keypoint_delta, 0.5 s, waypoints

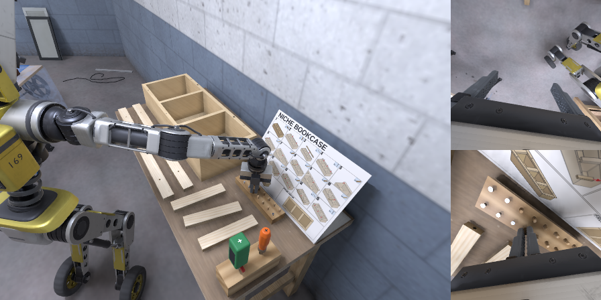R 116 758 625, 0 100 0, 99 0 -17, 6. L -896 538 961, 0 100 0, 43 0 -91, 110. Base. Camera 810, 0 66 75, 100 -1 0

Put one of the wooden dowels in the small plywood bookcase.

R490441516506499499494499501 L500500500 B500500500
